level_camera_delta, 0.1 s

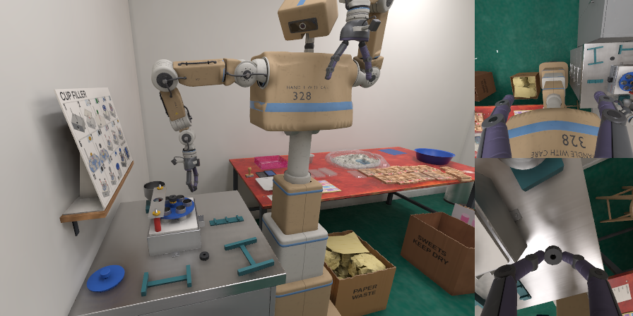R -199 447 979, 6 100 -1, 16 0 99, 24, tips 0 -22 146, 0 19 146. L 350 -30 771, 0 100 0, -97 0 -25, 126, tips 0 75 146, 0 -74 147. Base. Camera 1409, 0 30 95, 100 0 0

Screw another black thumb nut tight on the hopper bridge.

R478481479500481499485t500508497i500488496 L500500500
